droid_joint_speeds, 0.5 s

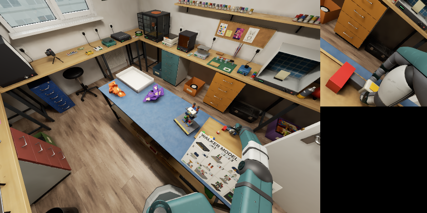R joints -39 88 36 19 9, 646 505 832, -5 8 -100, 85 53 0, 10, tips 15 28 124, 15 63 126, 6 44 72. Torso joints 743. Base. Head 77 52. Camera -43 247 1688, 14 60 -79, 98 -22 0

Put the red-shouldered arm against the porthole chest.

[0.04, -0.21, 0.43, -0.21, 0.00, 0.92, 0.000, 0.000, 0.000, 0.000, 0.000, 0.000, 0.000, 0.000, -0.002, 0.000, 0.000, 0.000, 0.000, 0.00, 0.00]
